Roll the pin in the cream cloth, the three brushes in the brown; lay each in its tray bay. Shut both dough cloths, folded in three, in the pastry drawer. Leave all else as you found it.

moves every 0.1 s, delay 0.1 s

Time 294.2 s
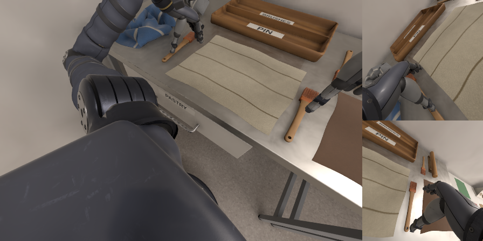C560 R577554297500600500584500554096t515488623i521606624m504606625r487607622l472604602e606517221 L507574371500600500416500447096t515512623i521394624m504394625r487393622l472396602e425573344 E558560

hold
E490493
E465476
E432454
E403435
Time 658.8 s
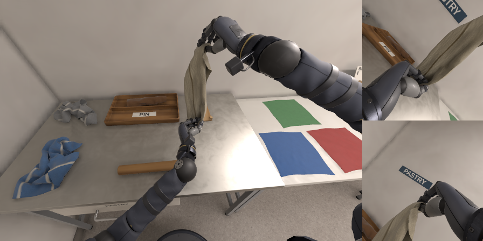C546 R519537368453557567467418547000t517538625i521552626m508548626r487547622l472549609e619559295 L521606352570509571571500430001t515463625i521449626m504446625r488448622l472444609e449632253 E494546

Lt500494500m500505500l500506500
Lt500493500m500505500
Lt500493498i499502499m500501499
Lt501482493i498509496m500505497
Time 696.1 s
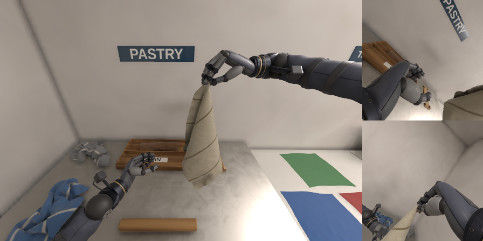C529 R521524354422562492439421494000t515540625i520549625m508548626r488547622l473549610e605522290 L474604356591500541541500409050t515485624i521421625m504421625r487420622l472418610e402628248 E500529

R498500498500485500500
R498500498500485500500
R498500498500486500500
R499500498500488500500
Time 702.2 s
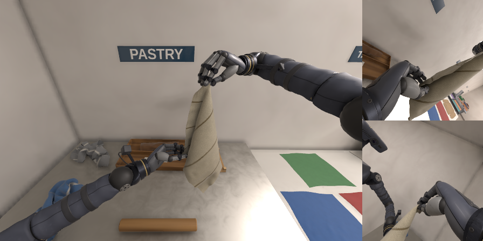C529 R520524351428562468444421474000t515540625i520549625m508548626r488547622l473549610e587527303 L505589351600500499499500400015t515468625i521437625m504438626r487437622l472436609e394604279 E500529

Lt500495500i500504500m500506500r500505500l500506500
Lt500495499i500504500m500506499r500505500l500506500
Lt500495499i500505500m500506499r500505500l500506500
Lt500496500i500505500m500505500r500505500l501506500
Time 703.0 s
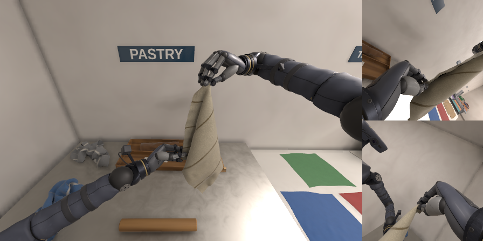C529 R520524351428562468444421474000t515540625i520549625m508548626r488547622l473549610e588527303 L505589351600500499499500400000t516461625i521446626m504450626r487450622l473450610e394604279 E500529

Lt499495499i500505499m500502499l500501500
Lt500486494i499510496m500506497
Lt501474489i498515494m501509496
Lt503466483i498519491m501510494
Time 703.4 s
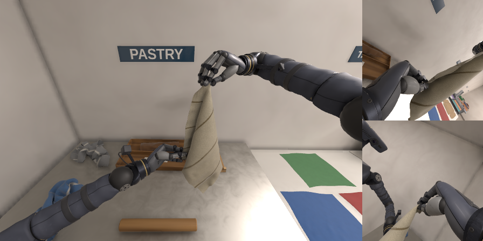C529 R520524351428562468444421474000t515540625i520549625m508548626r488547622l473549610e588527303 L505589351600500499499500400000t516460625i521447626m504452626r487453622l473451610e394604279 E500529

Lm501509495
hold
Lt503469485
hold
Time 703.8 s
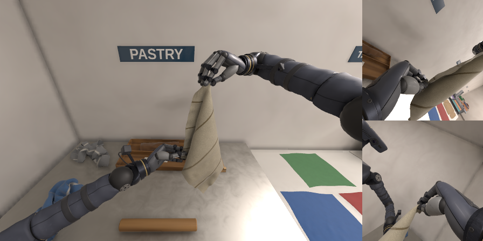C529 R520524351428562468444421474000t515540625i520549625m508548626r488547622l473549610e588527303 L505589351600500499499500400000t516456624i522445627m503454625r487453622l473451610e394604279 E500529

Li497522491
hold
Lt502475486
hold
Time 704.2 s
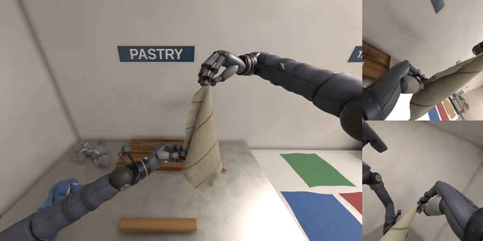C529 R520524351428562468444421474000t515540625i520549625m508548626r488547622l473549610e587527303 L505589351600500499499500400000t517452623i522443627m503455625r487453622l473451610e394604279 E500529

hold
hold
hold
Lt501475487
hold
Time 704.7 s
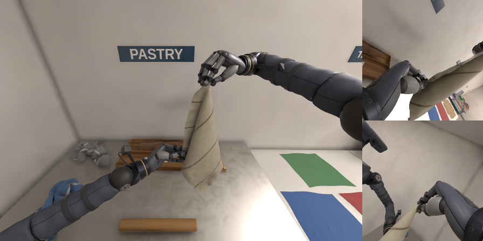C529 R520524351428562468444421474000t515540625i520549625m508548626r488547622l473549610e588527303 L505589351600500499499500400000t517452623i522443627m503455624r487453622l473451610e394604279 E500529

hold
hold
hold
hold
R498501498 L493498500501501501500
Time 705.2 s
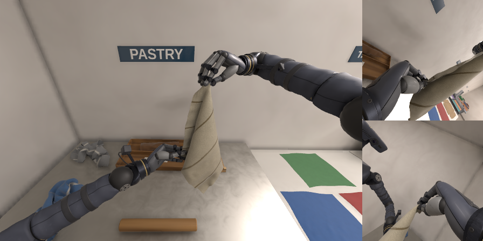C529 R520524351428562468444421474000t515540625i520549625m508548626r488547622l473549610e588527303 L505589351600500499499500400000t517452623i522443627m503455624r487453622l473451610e394604279 E500529

R496502496500501499500 L485497500503501503500
R492503495500503498500 L475495502505502505500
R490504493500504498500 L470493503507503506500
R489505491500504498500 L466492505507503506500
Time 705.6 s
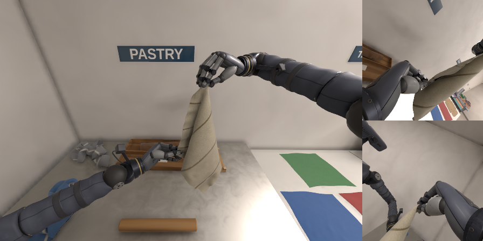C529 R518525350428563469442422476000t515540625i520549625m508548626r488547622l473549610e590526301 L499588351600505497496504400000t517452623i522443627m503455624r487453622l473451610e387594280 E500529

R489506491500504498500 L468492506507503506500
R488506491501504498500 L469492508507503507500
R487506491501504498500e507491491 L471492507507503507500
R486506491500505497500 L473492508507503507500
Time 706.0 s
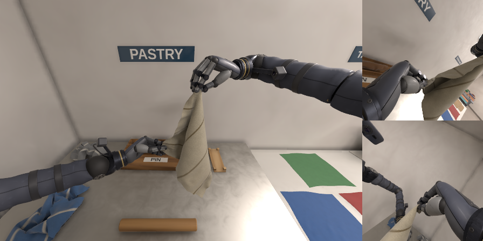C529 R513527347429565474438424479000t515540625i520549625m508548626r488547622l473549610e595524298 L484585354599515494491515402000t517451623i522443627m503455624r487453622l473451610e379567280 E500529

R486507490500505497500 L474492509508503507500
R485507489500505497500 L475491511509504508500
R484508489500506497500 L476490513510504509500
R483508488500506497500 L477489516510504510500
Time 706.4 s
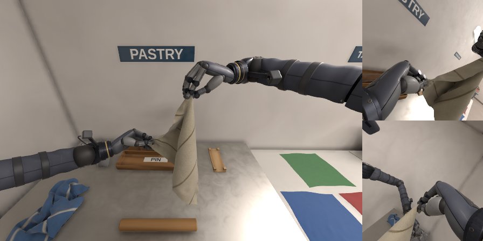C529 R507531343430568479434427484000t515540625i520549625m508548626r488547622l473549610e598520294 L472581358596526492485526405000t517451623i522443628m503455624r487453622l473451610e377556278 E500529

R483509487501506497500 L478490518510504510500
R482509487501506496500 L480489518511505510500
R481509487500506496500 L483489518511505509500
R481508488500506497500 L488488517510504509500
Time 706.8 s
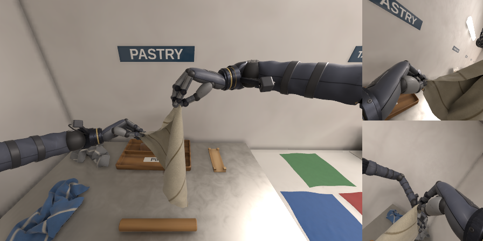C529 R499535337432572486429430490000t515540625i520549625m508548626r488547622l473549610e600517291 L462577366590542491474538411000t517451623i522443628m503455624r487453622l473451610e379548280 E500529

R482509488500506497500 L493487515510504509500
R482509487501507496500 L495485514511504509500
R482509487501507496500 L496485514511504510500
R482508487500506497500 L497484513511504510500
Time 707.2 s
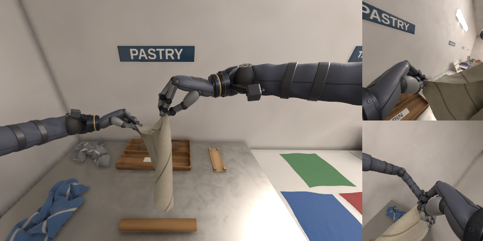C529 R491539332435575493424435497000t515540625i520549625m508548626r488547622l473549610e599514288 L458572373583555493462547420000t517450623i522443628m503456624r487453622l473451610e384544285 E500529

R482508488500506497500 L498485512510504509500
R482508488500506497500 L499485511510504509500
R482508488500506497500 L499485508511504509500
R482508487501506496500 L500486504511504509500
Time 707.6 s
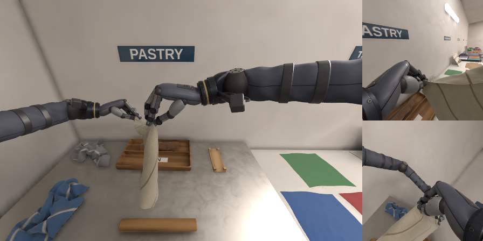C529 R483543327438579499421438504000t515540625i520549625m508548626r488547622l473549610e597510287 L456566378574567498450552431000t517450623i523443628m503456624r487453622l473451610e389539289 E500529

R482508487501506496500 L501486501510504510500
R481509487500506497500 L503487499510504510500
R482509487500506497500 L505488499511504509500
R482509488500506497500 L508489499511505509500
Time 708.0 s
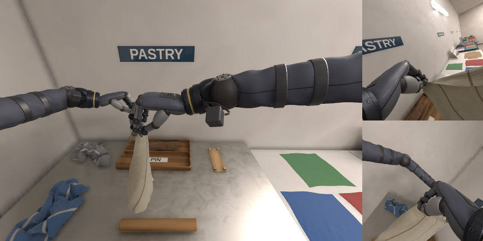C529 R475547322443582505419443511000t515540625i520549625m508548626r488547622l473549610e592506286 L456560380563577505438554443000t517450622i523443628m503456624r487453622l473451610e392534290 E500529

R482508488500507497500 L509489499510505510500
R482508488501507496500 L510489498510504510500
R482508487501506496500 L511490498510504509500
R485507489500504497500 L509492498509503507500
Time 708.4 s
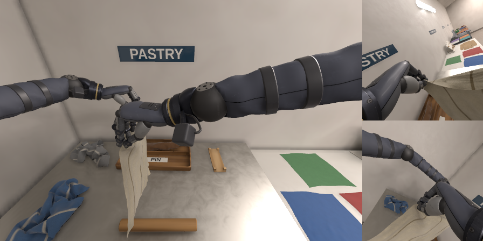C529 R467551317448585510417447519000t515540625i520549625m508548626r488547622l473549610e584500284 L460556379552584514427552456000t517450623i523443628m503456624r487453622l473451610e394529289 E500529

R490505492500503498500 L507495499506502505500
R495503496 L504498501503501502500
hold
L500500502
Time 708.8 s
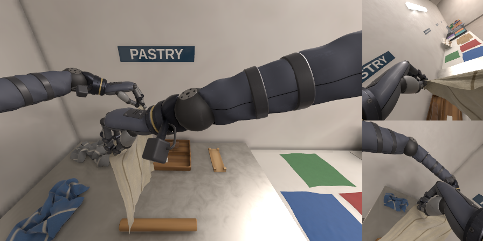C529 R462554314452586514417450523000t515540625i520549625m508548626r488547622l473549610e578498284 L463553379546587520421550464000t517450623i523443628m503456624r487453622l473451610e395527289 E500529

hold
hold
hold
hold
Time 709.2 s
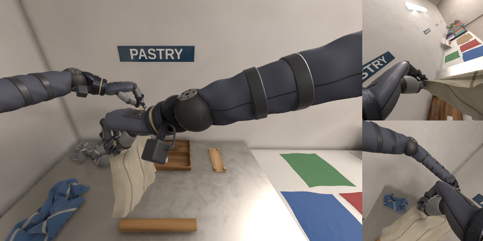C529 R462554314452586514417450523000t515540625i520549625m508548626r488547622l473549610e578498284 L463553379546586520421550464000t517451623i523443628m503456624r487453622l473451610e395527289 E500529

hold
hold
hold
hold
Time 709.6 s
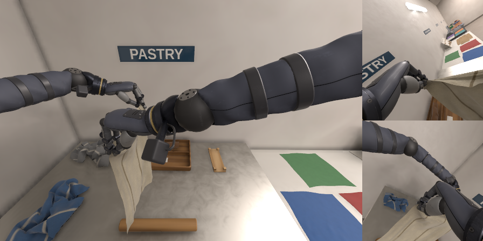C529 R462554314452586514417450523000t515540625i520549625m508548626r488547622l473549610e578498284 L463553379546586520421550464000t517450623i523443627m503456624r487453622l473451610e395527289 E500529

hold
hold
hold
hold
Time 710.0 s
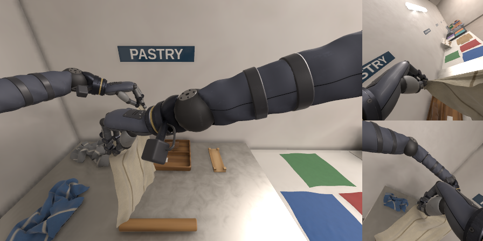C529 R462554314452586514417450523000t515540625i520549625m508548626r488547622l473549610e578498284 L463553379546586520421550464000t517451623i523443627m503456624r487453622l473451610e395527289 E500529

hold
hold
hold
hold
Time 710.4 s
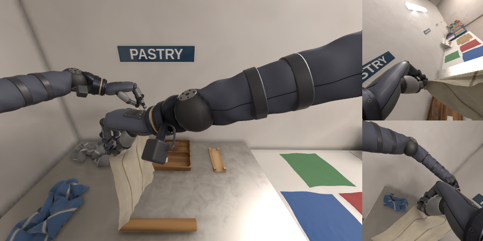C529 R462554314452586514417450523000t515540625i520549625m508548626r488547622l473549610e578498284 L463553379546586520421550464000t517451623i523443628m503456624r487453622l473451610e395527289 E500529

hold
hold
hold
hold
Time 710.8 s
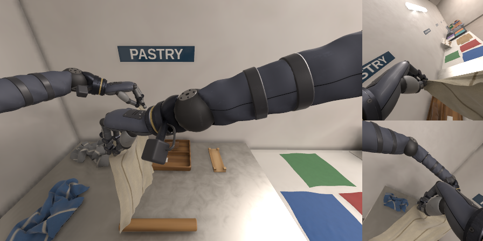C529 R462554314452586514417450523000t515540625i520549625m508548626r488547622l473549610e578498284 L463553379546586520421550464000t517451623i523443628m503456624r487453622l473451610e395527289 E500529

hold
hold
hold
hold
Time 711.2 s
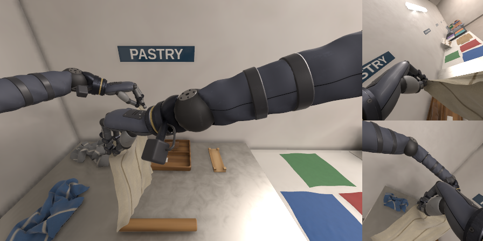C529 R462554314452586514417450523000t515540625i520549625m508548626r488547622l473549610e578498284 L463553379546586520421550464000t517451623i523443628m503456624r487453622l473451610e395527289 E500529

hold
hold
hold
hold
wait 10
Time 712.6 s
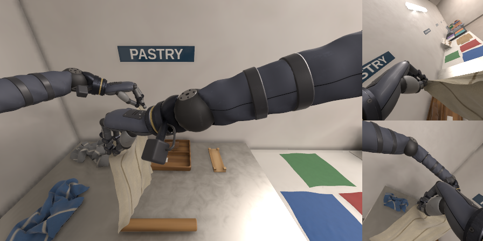C529 R462554314452586514417450523000t515540625i520549625m508548626r488547622l473549610e578498284 L463553379546586520421550464000t517451623i523443627m503456624r487453622l473451610e395527289 E500529

hold
hold
hold
E500503
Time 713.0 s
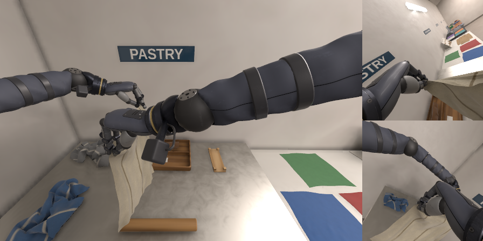C529 R462554314452586514417450523000t515540625i520549625m508548626r488547622l473549610e578498284 L463553379546586520421550464000t517451623i523443627m503457624r487453622l473451610e395527289 E500529

E504522
E510552
E516581
E519596
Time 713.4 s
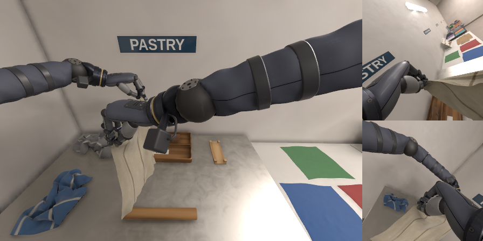C533 R463552315452586515417450524000t515540625i520549625m508548626r488547622l473549610e579496283 L465552380546586520421550466000t517451623i523443627m503456624r487453622l473451610e396525291 E501533

E518588
E512561
hold
hold
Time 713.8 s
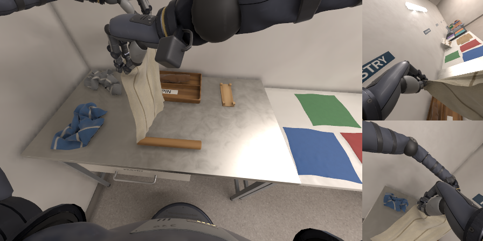C555 R470544322453586518419450530000t515540625i520549625m508548626r488547622l473549610e583488282 L476544387548586516418550471000t517451623i523443627m503456624r487453622l473451610e401518303 E505555

hold
hold
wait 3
R499499499 L498500501
R493499500 L492500502
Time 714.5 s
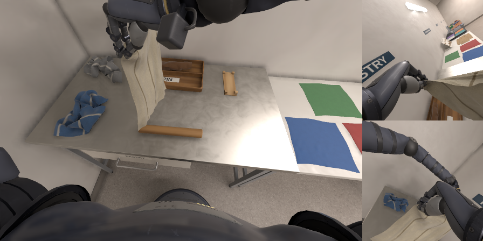C557 R471544323453586518419450531000t515540625i520549625m508548626r488547622l473549610e583488282 L477543388548586516418550472000t517451623i523443627m503456624r487453622l473451610e402517304 E506557

R486500501 L485501504
R477502503499500500500 L476502506
R470504505 L469504507
R468506504 L467506507500499500500
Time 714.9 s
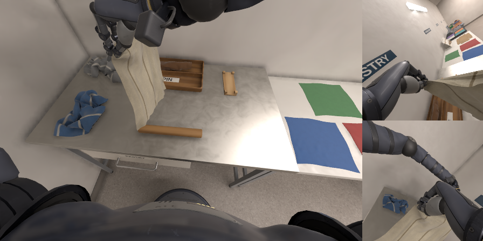C557 R463544325453586518419450531000t515540625i520549625m508548626r488547622l473549610e577487284 L470544389548587516418550472000t517451623i523443627m503456624r487453622l473451610e400518304 E506557

R469507503 L468507507
R471507503 L470508506
R471508502 L471508505
R470509502 L471510504
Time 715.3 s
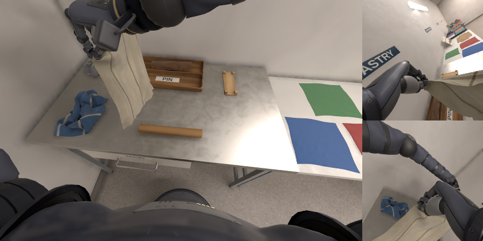C557 R450547327453587518419450531000t515540625i520549625m508548626r488547622l473549610e565489289 L456547391547587516418550472000t517451623i523443627m503456624r487453622l473451610e397522303 E506557

R469512502 L469512504
R469515502e475519516 L467516504
R470518501e478524519 L469519504
R477521501499500501500e484527520 L477522504500500500500
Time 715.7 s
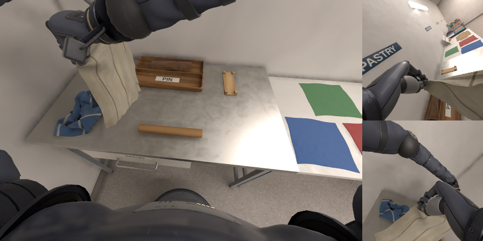C557 R437553328453587518419450531000t515540625i520549625m508548626r488547622l473549610e553495294 L443553393547587516418550472000t517451623i523443627m503456624r487453622l473451610e395526304 E506557

R486523501e492530521 L486523503
R497526499e505537524 L497527501
R507529497e515543526 L507529500
R514527497e522544524 L514527499
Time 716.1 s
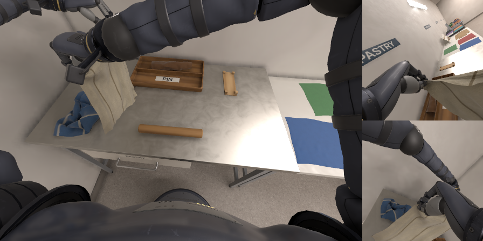C557 R432564329453587518419450532000t515540625i520549625m508548626r488547622l473549610e550507303 L438564393547587516418550472000t517451623i523443627m503456624r487453622l473451610e394532304 E506557

R518524497e525543520 L518524499
R523520496e528537514 L523521498
R527518495 L527517497
R529517494 L529515497
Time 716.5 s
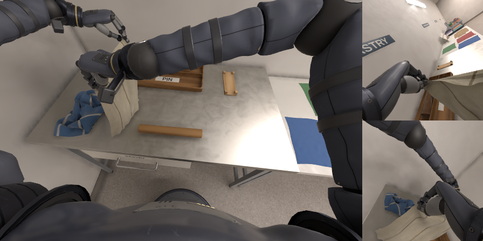C557 R441574328453586518419450532000t515540625i520549625m508548626r488547622l473549610e560525311 L447574393547587516418550472000t517451623i523443627m503456624r487453622l473451610e393535304 E506557

R529516495 L529516497
R528517496 L528517497e504503504
R526518496 L527518498e505503504
R526519496 L526518498e506505506
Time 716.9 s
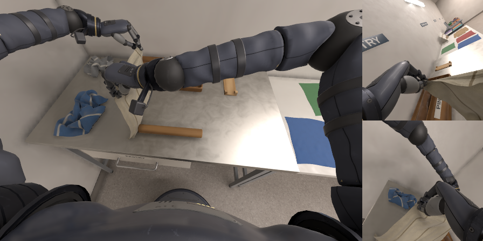C557 R453581327453586518420450531000t515540625i520549625m508548626r488547622l473549610e572534313 L459581391547587516418550472000t517451623i523443627m503456624r487453622l473451610e394537306 E506557

R524518496 L524517498e506506506
R515511496 L515510499
R506504497
hold
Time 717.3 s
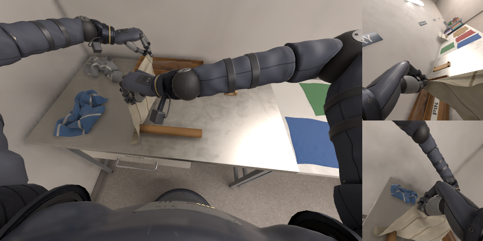C557 R461587326453586518420449531000t515540625i520549625m508548626r488547622l473549610e581540311 L467587390547587516418550472000t517451623i523443627m503456624r487453622l473451610e396538308 E506557

R499501498 L499500500
hold
L500500501
R501501499 L501500501
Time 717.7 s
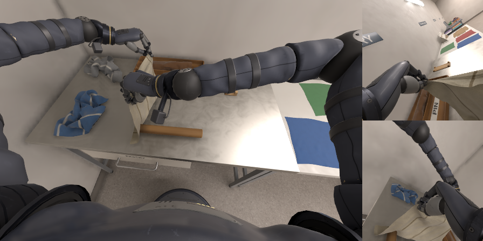C557 R461587326453586518419450531000t515540625i520549625m508548626r488547622l473549610e582540311 L467587390547587516418550472000t517451623i523443627m503456624r487453622l473451610e396538308 E506557

R509508498500500500500 L509507500
R519516496 L519515499
R525520496500499500500 L525518499
R527520496 L527518499
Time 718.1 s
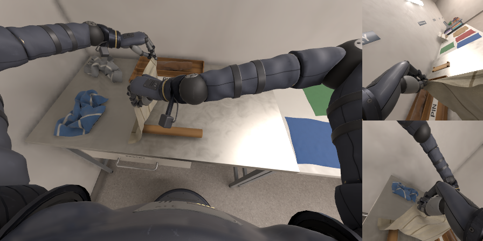C557 R466591325453586518419450531000t515540625i520549625m508548626r488547622l473549610e586544311 L473591390547587516418550472000t517451623i523443627m503456624r487453622l473451610e398540309 E506557

R527520496 L526519498
R525520495499500499500 L525520497
R525521495 L524519498
R525521496 L524519498500499500500
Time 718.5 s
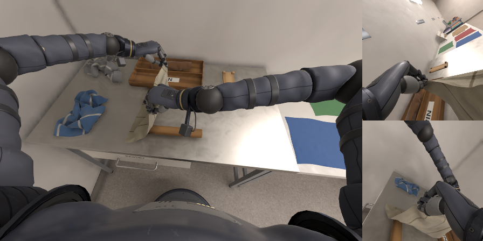C557 R477599324454587518419450531000t515540625i520549625m508548626r488547622l473549610e596551306 L483600389547587516418550472000t517451623i523443627m503456624r487453622l473451610e402544313 E506557

R525521496 L525520498
R525522496499500499500 L526520498500499501500
R525522496 L525521498
R525521496 L524520498
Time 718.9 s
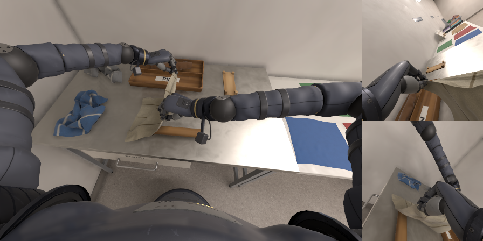C557 R488608323455587518419451531000t515540625i520549625m508548626r488547622l473549610e605557300 L494608387546587516417548472000t517451623i523443627m503456624r487453622l473451610e407549316 E506557

R525521495499499499500 L524520498
R525521495 L524520499500499501500
R526520496499500499500 L525519498
R526520496 L525518498
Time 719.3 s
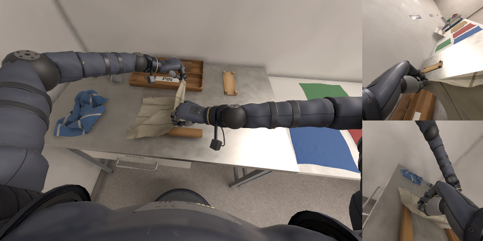C557 R499617322455588517418452531000t515540625i520549625m508548626r488547622l473549610e614561293 L505617386545588516417548471000t517451623i523443627m503456624r487453622l473451610e415555319 E506557

R526519495499500499500 L525518498500500501500
R527519495499499498500 L526517498499500502500
R528518496 L527516498
R528517496499500498500 L527516498500499502500
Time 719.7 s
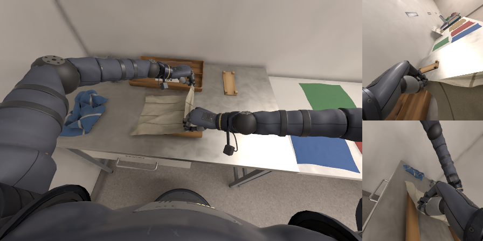C557 R510625321457589517417454531000t515540625i520549625m508548626r488547622l473549610e621563286 L517625385543589515416546471000t517451623i523443627m503456624r487453622l473451610e424560322 E506557

R528517495498500498500 L527515498
R528516495498500498500 L527514498500500502500
R524513495499500498500 L523512498
R518510496 L517509499499499501500
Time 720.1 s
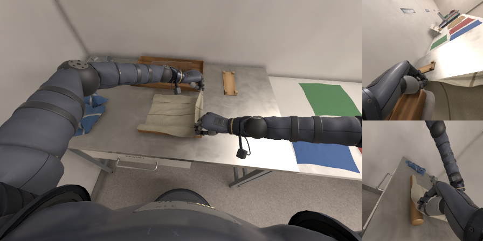C557 R522632320460590516416457532000t515540625i520549625m508548626r488547622l473549610e626562279 L528632384541590514415543471000t517451623i523443627m503456624r487453622l473451610e434564324 E506557

R510506497 L509504500
hold
hold
hold
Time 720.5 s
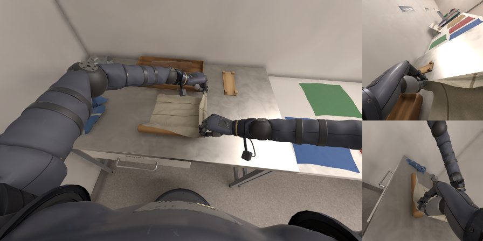C557 R525633319460590516416457532000t515540625i520549625m508548626r488547622l473549610e628561276 L532634384540591514415542470000t517451623i523443627m503456624r487453622l473451610e439565324 E506557

hold
hold
hold
hold
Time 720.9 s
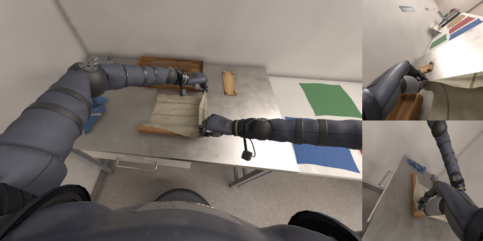C557 R525633319460590516416457532000t515540625i520549625m508548626r488547622l473549610e628561276 L532634384540591514415543470000t517451623i523443627m503456624r487453622l473451610e439565324 E506557

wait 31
R497495498499499500500 L495494501
R492488499 L491487502501500500500
R487480500500498501500 L485478502501500499500
R483475499500497501500 L481474502
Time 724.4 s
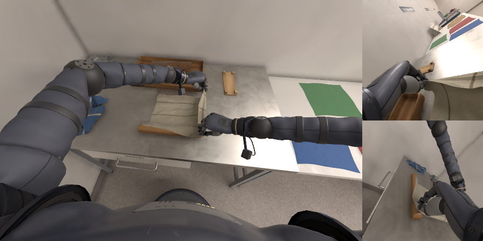C557 R524631319460591515415457532000t515540625i520549625m508548626r488547622l473549610e627559278 L530631384540590514415543470000t517451623i523443627m503456624r487453622l473451610e437563324 E506557

R482473500500497501500 L479471503500500499500
R482473500 L480471502500500498500
R482472500499498502500 L480471502501500498500
R481472500499497502500 L480471502
